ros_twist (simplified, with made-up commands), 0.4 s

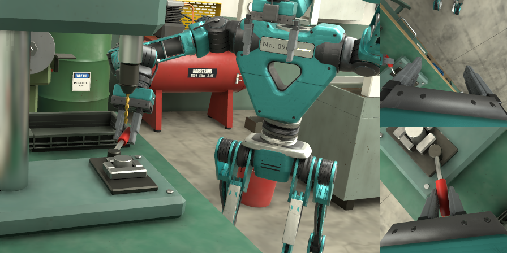R 557 -271 85, 49 9 -87, 20 -98 1, 25. L 409 13 317, 0 0 -100, 0 100 0, 94. Camera 1684 278 509, -90 -31 -29, -35 93 10

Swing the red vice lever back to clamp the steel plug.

right_twist: {linear: {x: 0.006, y: 0.106, z: -0.001}, angular: {x: 0.00, y: 0.01, z: -1.11}}
right_gripper: {position: 0.000}
left_twist: {linear: {x: 0.000, y: 0.000, z: 0.000}, angular: {x: 0.00, y: 0.00, z: 0.00}}
left_gripper: {position: 0.094}
